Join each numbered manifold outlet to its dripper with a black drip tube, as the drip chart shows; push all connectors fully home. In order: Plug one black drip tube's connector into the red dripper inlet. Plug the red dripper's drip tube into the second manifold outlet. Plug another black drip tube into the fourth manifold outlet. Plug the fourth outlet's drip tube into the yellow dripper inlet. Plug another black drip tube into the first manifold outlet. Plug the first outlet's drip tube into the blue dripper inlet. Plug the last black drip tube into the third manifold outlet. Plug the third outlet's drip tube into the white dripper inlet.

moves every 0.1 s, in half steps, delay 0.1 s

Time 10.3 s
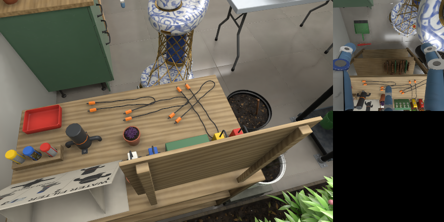C558 R449631489500600500595500468142t500418647i571541647m429541647e502545546

hold
B502499503
B508498510
B515497520
B523495530
B529493539
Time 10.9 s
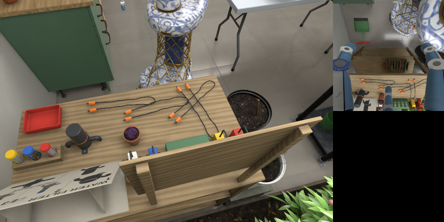C558 R449631483500600500596500472142t500418647i571541647m429541647e501545543

B536492548
B541492554
B544492558
B547491562
B548491564
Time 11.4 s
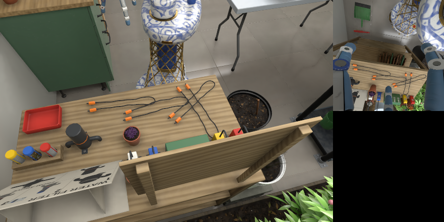C558 R454631453500600500600500491142t500418647i571541647m429541647e493545523

B547491563
B546491562
B543491557
B539492552
B533493544
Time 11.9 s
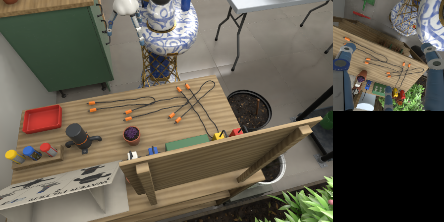C558 R466631421500600500599500514142t500418647i571541647m429541647e489545497

B526494535
B519496525
B512497515
hold
hold
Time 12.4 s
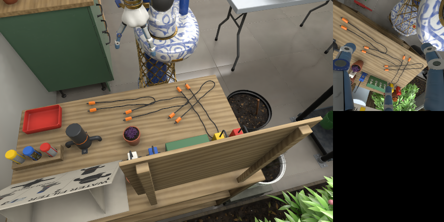C558 R474631407500600500597500524142t500418647i571541647m429541647e490545484

hold
hold
hold
hold
Rt500502500i497498500m503498500
Rt500503500i495497501m505497501
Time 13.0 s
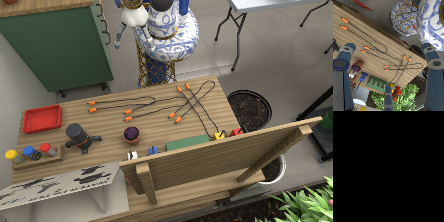C558 R474631407500600500597500524142t500418647i571541647m429541647e490545484

Rt500522506i482490505m518490505
Rt500526506i482490504m518490504
Rt500526505i482490503m518490503
Rt500530500i482490501m518490501
Rt500533495i482490500m518490500
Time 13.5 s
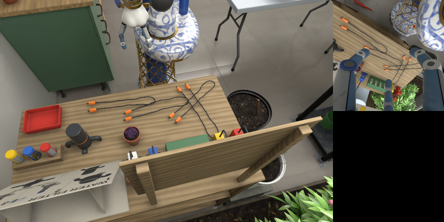C558 R474631407500600500597500524093t500449653i549528651m451528651e490545484

Rt500532492i482490499m517490499
Rt500530487i485491497m515491497
Rt500528484i489493497m511493497
Rt500526481i492495497m508495497
Rt500521481i495497497m505497497
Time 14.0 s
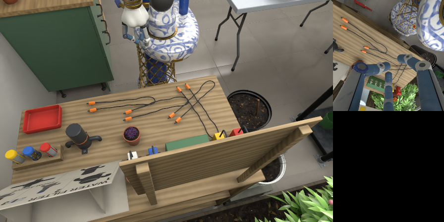C558 R474631407500600500597500524023t500500636i525515649m475515649e490545484

R502500499500502500500t500517483m503498498
R505508494499510498500t500514485i499499499
R511516488501522496500t500511481
R516524483502534493500t500506489
R521530479500542492500t500502493
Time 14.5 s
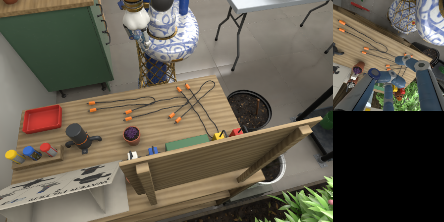C558 R476634406502600500599498512034t500527607i521512646m478512646e490545482

R526536477499550490500t500500496
R530538474499556490500t500500496
R529540472497556490500t500500496
R529540472495556489500t500500497
R530538474495556489500
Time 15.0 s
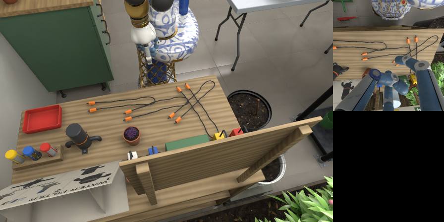C558 R483644399510599497593490465035t500527600i521512646m478512646e493545473

R532540474493558490500
R534540473491558490500
R534540475491556492500t500500501
R536540474491556492500
R535540472489558493500t500500502
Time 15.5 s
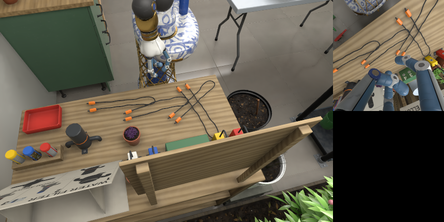C558 R492655391513598484561480423035t500528599i521512646m478512646e496545466

R535538472488556495500t500501502
R537540472489556497500t500501502
R537540472489556497500
R539540469487556498500t500500501
R539540469487558500500
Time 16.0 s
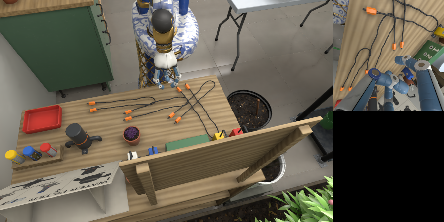C558 R502666383504595470513470406036t500529602i521512646m478512646e501547459

R541540469487558500500
R541540469488556502500
R538542467489556504500e632550472
R536542468489554505500e640566480
R536542466489552505500
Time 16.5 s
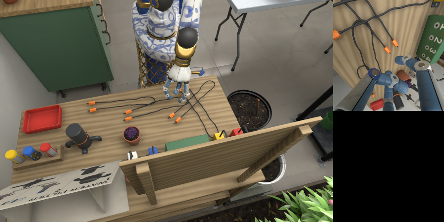C558 R512677374484592464464461415036t500528603i521512646m478512646e526555449

R532544469491548505500
R528546475494540506500
R520544483495528506500
R512538490497516503500
R503522495498508501500
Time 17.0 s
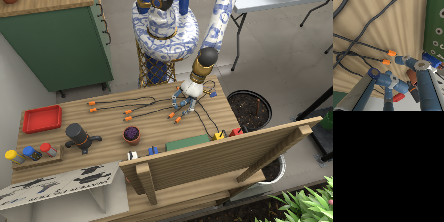C558 R519688368467588467439453436036t500528603i521512646m478512646e554576446

hold
hold
hold
hold
hold
R500514494500496500500
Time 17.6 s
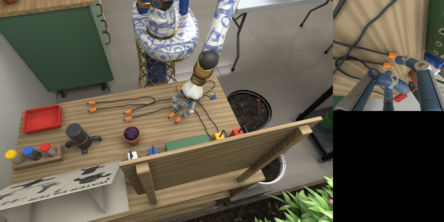C558 R519690367466588467438453438036t500528603i521512646m478512646e556580445

R502528487
R502532487500496500500
R500530494
R500526500499498498500
R496520501
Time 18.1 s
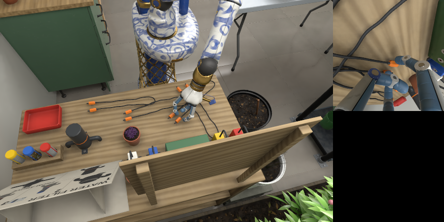C558 R519697365467588466440453436036t500528603i521512646m478512646e557583441

R499512503
hold
R500500500
hold
Ri492496501m508495500
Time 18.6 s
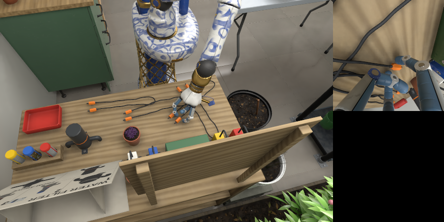C558 R519700365468588466440453436036t500528603i521512646m478512646e556584439

Ri486492494m514492495
Ri484491492m515491492
Ri485491491m515492491
Ri486492490m514492490
Ri485494490m515494490
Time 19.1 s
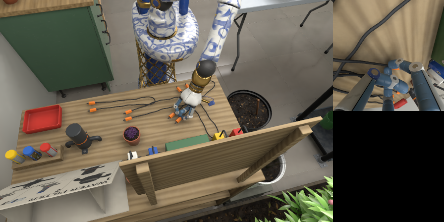C558 R519700365468588466440453436014t500528603i508502641m491502641e556584439

Ri485497490m515497490
Rt500500499i487499492m514499492
Rt500500497
hold
hold
hold
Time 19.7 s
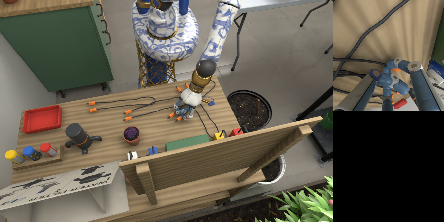C558 R519700365468588466440453436013t500528600i507500640m492500640e556584439

hold
hold
hold
hold
hold
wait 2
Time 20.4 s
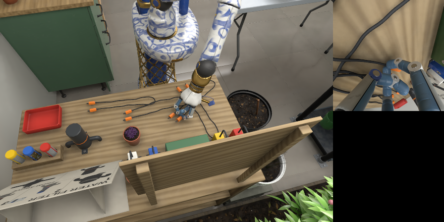C558 R519700365468588466440453436012t500528600i507500640m492500640e556584439

R500498500508500493500
R499498498516500485500
R497498497519500480500
R497498499521500479500
R499496496523500478500
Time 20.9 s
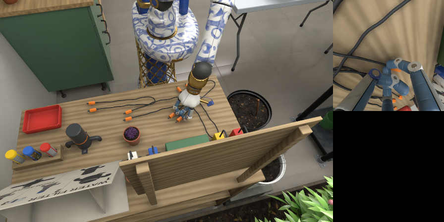C558 R519700365478595476435467431013t500528600i507500640m492500640e548580433

R499496496524500476500
R499498496524500476500
R497496497522500476500
R497482499516500483500
R502462499508498491500
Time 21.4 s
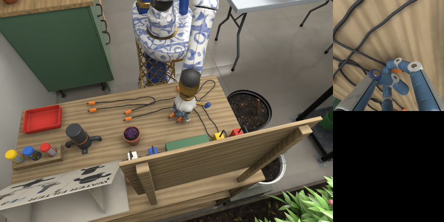C558 R519699365497600497431495427012t500528600i507500640m493500640e532577422

R521444502500486500500
R545434505495472506500
R571438505494458506500
R590450506495448504500
R600470505498444501500
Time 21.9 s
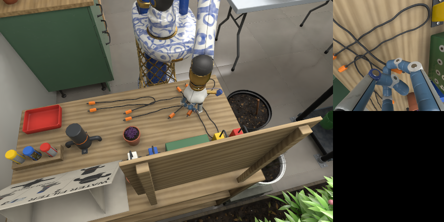C558 R530684366497600494451493413012t500528600i507500640m493500640e532569430

R604484505498442501500
R606494505498442501500
R606502505497444499500
R599512501497448499500
R591518495496452499500
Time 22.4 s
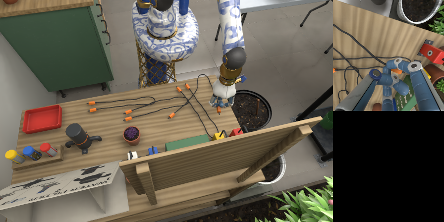C558 R558682367500600491502491400012t500528600i507500640m493500640e538569435

R566530482497466499500
R541540471499482496500
R520534464499492496500e515540472
R509522468
R502512480
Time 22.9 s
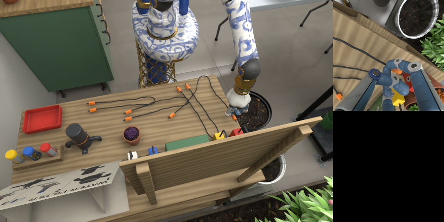C558 R572690361502599490525490404012t500528600i507500640m493500640e544579429

hold
hold
hold
hold
hold
R495496491
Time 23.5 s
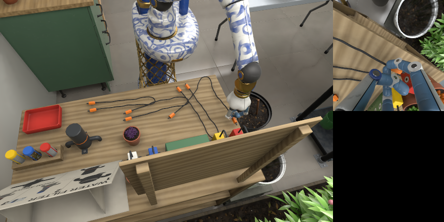C558 R572691359503599490524489404012t500528600i507500640m493500640e544582427

R491494484498500501500
R487496479
R488496481497500499500
R493500483
R496506487
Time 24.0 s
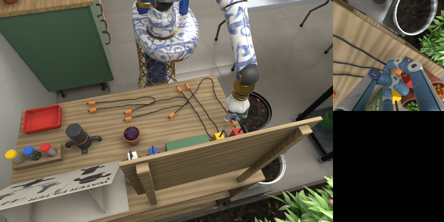C558 R570690355503599488524488404012t500528600i507500640m493500640e543582426

R496508489
R497508490
R500504492
R502500493497500499500
R502494493487500498500
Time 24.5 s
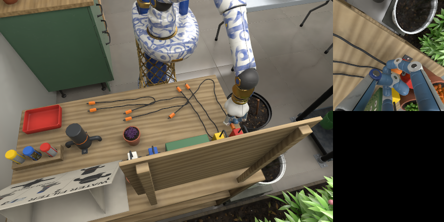C558 R569692352503599488524488404012t500528600i507500640m493500640e543585423

R502492493480500496500
R503492495484500496500
hold
Rt500500502
hold
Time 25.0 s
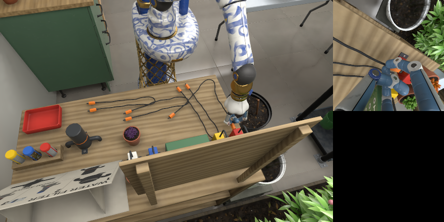C558 R570691351505598478524478406013t500528600i507498639m493498639e543581426

R501498496t500500502
R503500491496500499500
R504502484491500499500t500500498
R504504480491500497500
R505502475491500497500
